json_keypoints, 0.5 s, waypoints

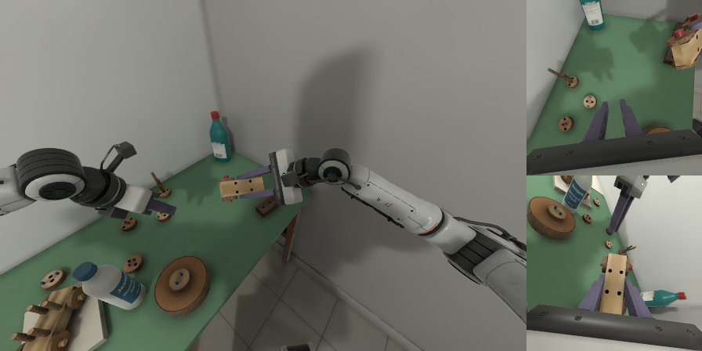R 509 14 889, 36 76 -54, 76 10 64, 43. L 478 238 855, 41 -16 -90, -38 -93 0, 28. Base. Head -6 43. Camera 153 -8 1263, 73 -7 -68, -10 -100 0
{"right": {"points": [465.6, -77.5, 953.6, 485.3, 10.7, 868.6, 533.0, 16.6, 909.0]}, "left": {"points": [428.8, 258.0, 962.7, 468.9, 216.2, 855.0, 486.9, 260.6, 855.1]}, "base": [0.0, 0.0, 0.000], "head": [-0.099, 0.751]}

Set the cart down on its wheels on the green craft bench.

{"right": {"points": [528.6, -73.8, 983.7, 555.2, 5.9, 894.1, 601.8, -0.5, 917.7]}, "left": {"points": [428.8, 257.9, 962.7, 468.8, 216.0, 854.9, 486.8, 260.5, 855.0]}, "base": [0.0, 0.1, 0.000]}
